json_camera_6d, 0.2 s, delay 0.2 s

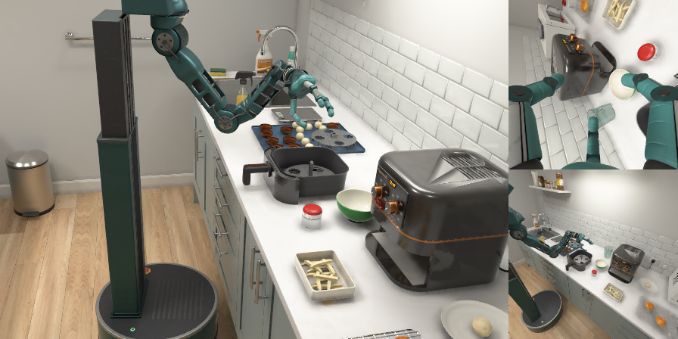R 200 -174 1619, 44 81 -37, -4 43 90, 94, tips 0 -56 152, 48 27 152, -48 27 152. Base. Camera 878, 5 -90 -44
{"arm": {"position": [0.200, -0.174, 1.619], "rotation": [-0.896, 0.385, -0.223, -0.038, 0.434, 0.900], "gripper": 0.094, "thumb": [0.000, -0.056, 0.152], "index": [0.048, 0.027, 0.152], "middle": [-0.048, 0.027, 0.152]}, "base": [0.000, 0.000, 0.000]}

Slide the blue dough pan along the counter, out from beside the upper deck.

{"arm": {"position": [0.200, -0.168, 1.654], "rotation": [-0.856, 0.513, -0.072, 0.105, 0.308, 0.945], "gripper": 0.083, "thumb": [0.000, -0.050, 0.152], "index": [0.043, 0.024, 0.152], "middle": [-0.043, 0.024, 0.152]}, "base": [0.000, 0.000, 0.000]}
